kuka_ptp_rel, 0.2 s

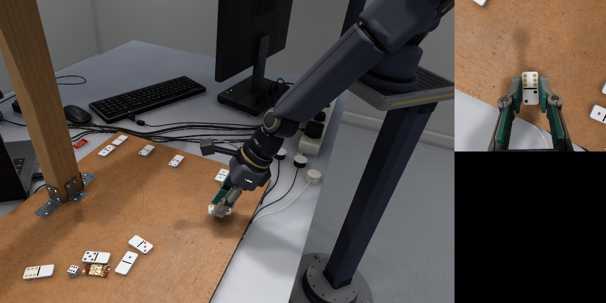R joints -46 64 -35 110 -57 -13 -69, 566 85 46, 41 -14 -90, -32 -95 0, 23. Camera 774 550 554, -34 -74 -59, -92 38 7

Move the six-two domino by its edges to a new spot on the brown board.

PTP_REL {A1 0.82, A2 -1.13, A3 0.41, A4 0.23, A5 -1.20, A6 0.55, A7 0.05}
GRIP(0.0)
